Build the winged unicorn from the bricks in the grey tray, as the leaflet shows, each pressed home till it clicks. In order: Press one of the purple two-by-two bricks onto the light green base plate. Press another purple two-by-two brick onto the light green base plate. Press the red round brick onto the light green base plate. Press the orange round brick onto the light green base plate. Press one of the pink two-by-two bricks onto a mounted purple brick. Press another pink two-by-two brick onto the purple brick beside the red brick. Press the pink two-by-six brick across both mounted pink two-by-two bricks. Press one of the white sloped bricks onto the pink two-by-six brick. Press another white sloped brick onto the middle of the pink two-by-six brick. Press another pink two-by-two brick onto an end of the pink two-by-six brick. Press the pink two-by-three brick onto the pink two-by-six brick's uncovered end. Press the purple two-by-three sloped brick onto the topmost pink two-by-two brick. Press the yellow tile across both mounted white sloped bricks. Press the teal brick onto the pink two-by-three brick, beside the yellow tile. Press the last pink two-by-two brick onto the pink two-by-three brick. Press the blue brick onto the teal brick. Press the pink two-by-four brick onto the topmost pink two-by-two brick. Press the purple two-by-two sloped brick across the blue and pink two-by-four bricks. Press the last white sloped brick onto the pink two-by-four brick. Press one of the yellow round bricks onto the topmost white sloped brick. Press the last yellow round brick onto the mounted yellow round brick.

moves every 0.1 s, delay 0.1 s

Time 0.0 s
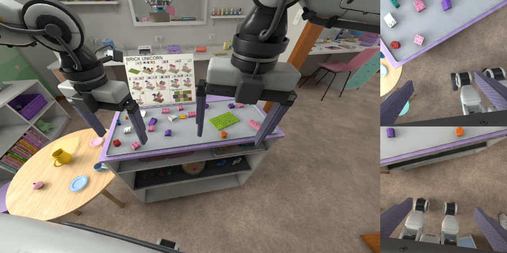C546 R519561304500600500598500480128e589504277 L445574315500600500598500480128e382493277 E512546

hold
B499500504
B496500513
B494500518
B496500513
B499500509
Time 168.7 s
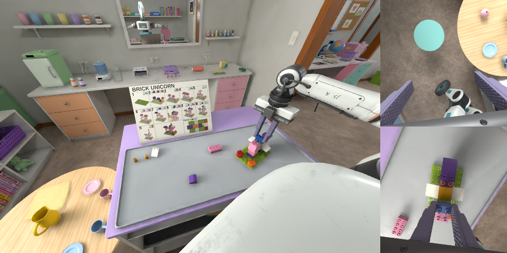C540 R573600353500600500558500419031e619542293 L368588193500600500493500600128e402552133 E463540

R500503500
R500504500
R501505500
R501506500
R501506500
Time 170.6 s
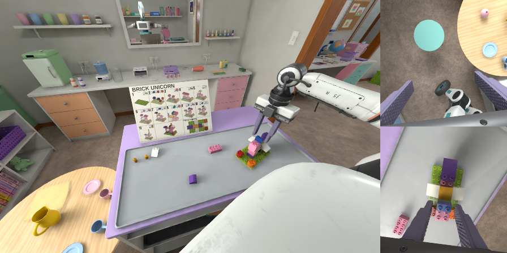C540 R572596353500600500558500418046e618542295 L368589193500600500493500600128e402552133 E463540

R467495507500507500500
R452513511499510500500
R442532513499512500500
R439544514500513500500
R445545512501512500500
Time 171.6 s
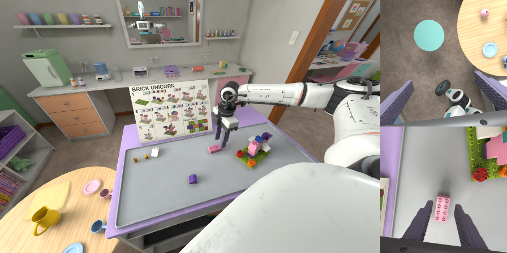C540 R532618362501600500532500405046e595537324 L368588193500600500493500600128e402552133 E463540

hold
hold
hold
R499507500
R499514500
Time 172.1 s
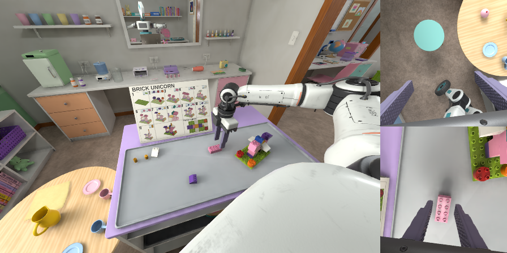C540 R532619362500600500532500405046e595537324 L368588193500600500493500600128e402552133 E463540

R500518500e496500504
R500518500e497500503
R500514500e497500503
R500509500
R500504500
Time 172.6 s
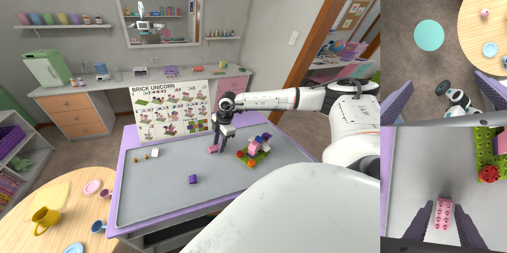C540 R532627362500600500532500405046e594537326 L368589193500600500493500600128e402552133 E463540

hold
hold
R500500500500500500460
R500500500500500500460
R500500500500500500460
R500500500500500500464
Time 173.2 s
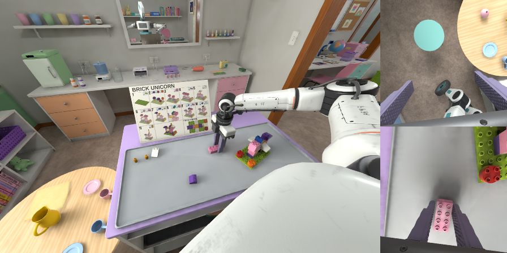C540 R532628362500600500532500405031e594537326 L368589193500600500493500600128e402552133 E463540

hold
hold
R501492500
R503482499
R511469496500498500500
R520460492499495500500
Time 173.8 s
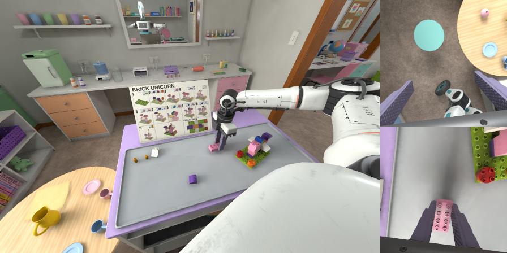C540 R534620361500600501533501406031e597536323 L368589193500600500493500600128e402552132 E463540

R534455488499492500500
R544453484500489499500
R550454481500488499500
R551458481499488499500
R545473484498490499500e519512468
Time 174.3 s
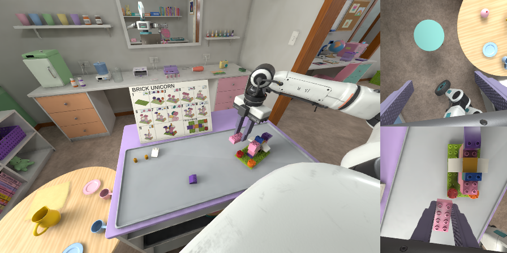C540 R554597354499600501549501413031e611538308 L368589193500600500493500600128e402552133 E463540

R535490487499492499500e513513474
R521502492499495499500e509507482
R510507496
R504506499500499499500
hold
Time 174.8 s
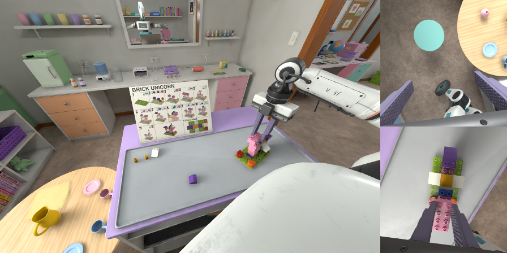C540 R567595349500600500558500418031e618542295 L368589193500600500493500600128e402552132 E463540

hold
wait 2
R499502500
R499504500
R500508500
R501511500
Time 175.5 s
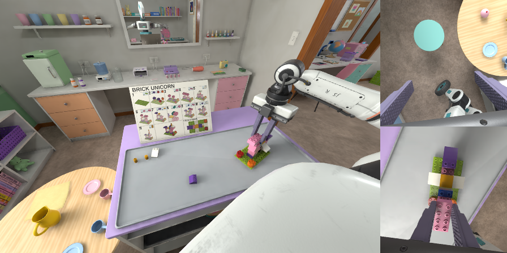C540 R567596349500600500558500418031e618542295 L368589193500600500493500600128e402552132 E463540

R501510501
R501508501
R501506501
R500506500
R501506500
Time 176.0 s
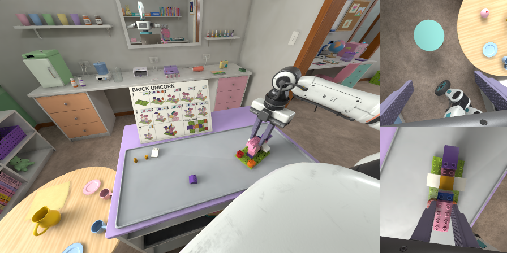C540 R568601349500600500558500418031e618542294 L368589193500600500493500600128e402552133 E463540

R502507500
R502509500
R503511500
hold
hold
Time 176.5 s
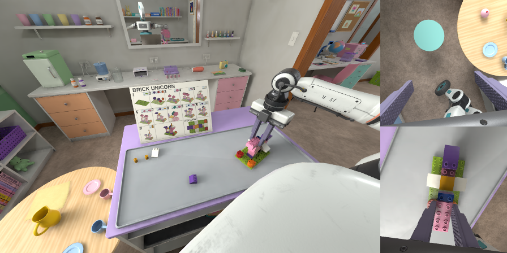C540 R568602350500600500558500418031e618542295 L368589193500600501493499600128e402552133 E463540

hold
R501504500
R500501500499500500510
hold
hold
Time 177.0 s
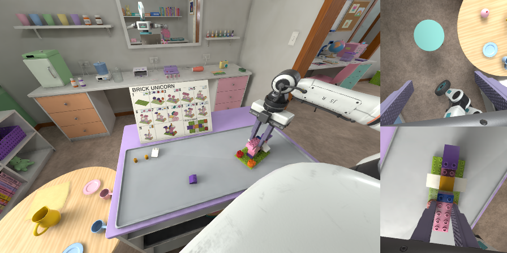C540 R568602349500600500558501418031e618542294 L368589193500600500493500600128e402552133 E463540

R500501500
hold
hold
hold
hold
R500491500
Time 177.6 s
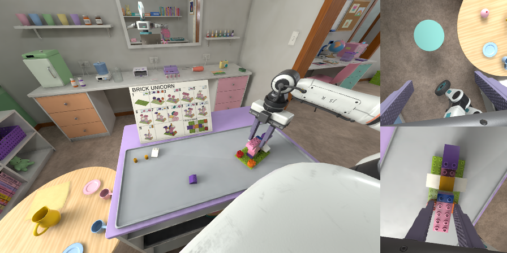C540 R568603349500600500558500418041e618542294 L368589193500600500493500600128e402552133 E463540

R499482500500500500505
R494474499500501500500e497502507
R488472498500503500500
R475480496500506500500
R462492492500508499500
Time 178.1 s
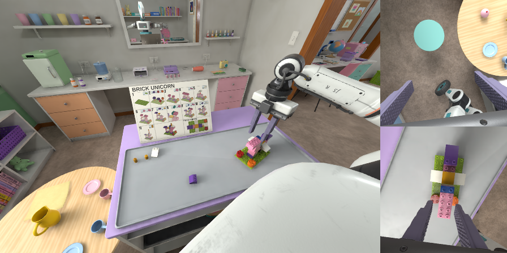C540 R562590348499600500554500416046e616541299 L368589193500600500493500600128e402552133 E463540

R451501488500510499500
R445507485500512500500
R443513481500513501500
R443518478500513501500
R444520476499513501500
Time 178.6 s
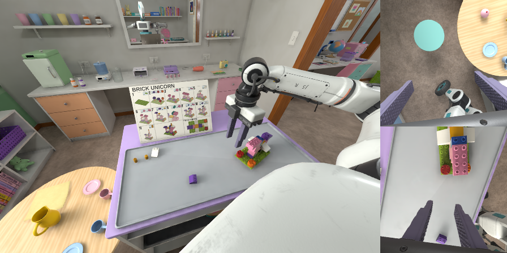C540 R533595339501600501534500406046e604535317 L368589193500600500493500600128e402552133 E463540

R445522474499512501500e462491534
R446528471500512501500e455493534
R449533470500512501500e453497531
R458535473500511501500e454505525
R468532479500509501500e463510518
